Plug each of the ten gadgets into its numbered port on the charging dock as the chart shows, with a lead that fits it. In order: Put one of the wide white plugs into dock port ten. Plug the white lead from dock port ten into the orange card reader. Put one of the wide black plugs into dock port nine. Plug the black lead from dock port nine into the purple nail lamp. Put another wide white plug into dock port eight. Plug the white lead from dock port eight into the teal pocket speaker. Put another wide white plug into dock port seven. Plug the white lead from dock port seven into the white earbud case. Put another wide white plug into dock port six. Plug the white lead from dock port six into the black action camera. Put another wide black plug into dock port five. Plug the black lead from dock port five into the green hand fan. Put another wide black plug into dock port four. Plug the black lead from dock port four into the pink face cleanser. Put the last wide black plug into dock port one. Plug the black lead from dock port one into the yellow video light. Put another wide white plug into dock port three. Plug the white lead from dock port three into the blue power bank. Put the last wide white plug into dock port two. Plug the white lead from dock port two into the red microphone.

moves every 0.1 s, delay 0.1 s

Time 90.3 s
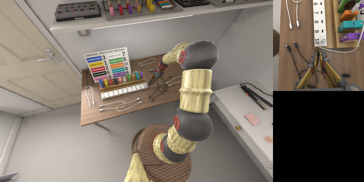C559 R538687385472596492473500596007e553551312

R501482499
R500468499500500499500
R499457498500500498500
R495449499501500496500
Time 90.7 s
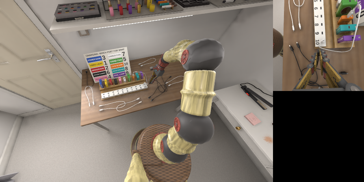C559 R538678385472596492473500596007e552548308

R491449499502500493500
R482455498502500490500
R474463498503501487500
R466477497503501486500
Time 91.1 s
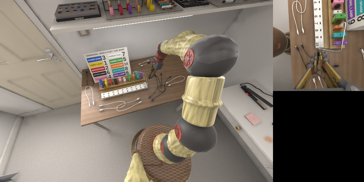C559 R532658385484599496473500596007e547540297

R461491497504500486500
R463510497503500488500
R468524497503500490500
R478533497503500493500
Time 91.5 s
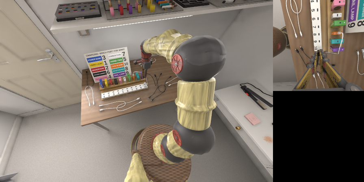C559 R517658384504600500474501597007e538538293

R487533497502500495500
R495528497502500497500
R499522498501500498500
R501515499
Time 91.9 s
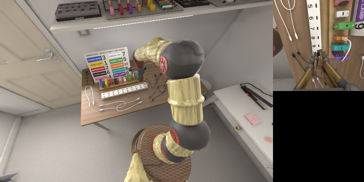C559 R512672383512599503475500597007e532543298

R501510499
R502505499
R502502499
hold
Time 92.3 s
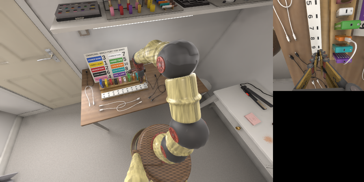C559 R512676383512599503475500597007e530545300

hold
hold
hold
hold
